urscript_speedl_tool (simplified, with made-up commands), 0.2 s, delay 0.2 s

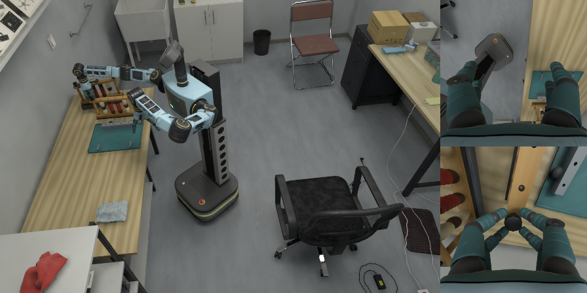R -976 1294 1706, 0 100 0, 33 0 -94, 18, tips 18 -17 131, 19 17 131, -19 17 131, -19 -17 131. L -465 1135 1203, 0 100 0, -100 0 -8, 112, tips 19 66 131, 19 -66 131, -19 -66 131, -19 66 131. Base. Camera 2262, -4 74 68, 100 5 0

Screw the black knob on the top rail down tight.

right: speedl(in_tool([0.000, 0.000, 0.000, -0.01, 0.00, -1.98]), a=5)
right: rq_move(216)
right: set_thumb([0.000, 0.000, 0.000])
right: set_index([0.000, 0.000, 0.000])
right: set_middle([0.000, 0.000, 0.000])
right: set_ring([0.000, 0.000, 0.000])
left: speedl(in_tool([0.000, 0.000, 0.000, 0.00, 0.00, 0.00]), a=5)
left: rq_move(0)
left: set_thumb([0.000, 0.000, 0.000])
left: set_index([0.000, 0.000, 0.000])
left: set_middle([0.000, 0.000, 0.000])
left: set_ring([0.000, 0.000, 0.000])
set_base([0.000, 0.000, 0.00])
